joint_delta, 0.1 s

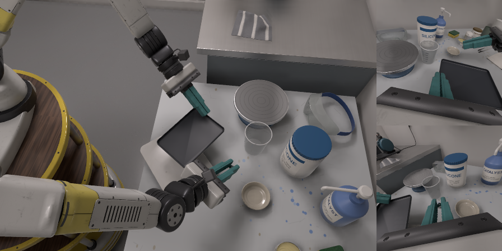R joints 10 52 14 96 97 27 33, 779 17 123, 55 65 -52, 77 -64 0, 12. L joints 33 41 14 115 104 31 18, 685 197 111, 66 -48 -58, -59 -81 0, 2. Camera 730 -297 847, -10 51 -86, 99 14 -3

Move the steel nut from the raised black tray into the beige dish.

R504560492423514492500488 L501500500500498501502498
